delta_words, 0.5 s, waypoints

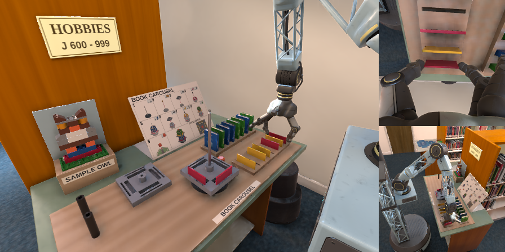R 403 442 786, -1 100 -1, -66 0 75, 81, tips 0 -54 176, 30 124 157, 0 50 178, -30 121 161. Camera 499, -2 43 90, 100 5 0

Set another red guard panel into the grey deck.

R up 18 tipaway 0 close 18t500517498i500486512m500474496r500489508
